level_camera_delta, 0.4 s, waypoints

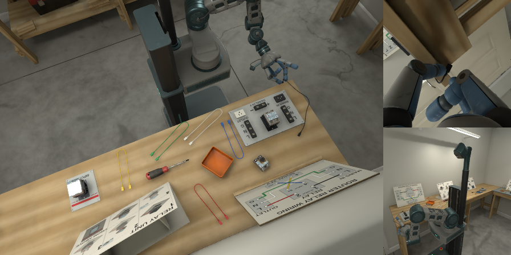R 378 1155 722, 49 33 -81, 82 15 56, 15, tips 0 -16 157, -24 0 99, 0 18 157, -126 0 136. Base. Camera 1996, -7 92 38, 100 7 0

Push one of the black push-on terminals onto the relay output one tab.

R501500495501507496500t500500500i500500501m500500500r500500499 B500500500
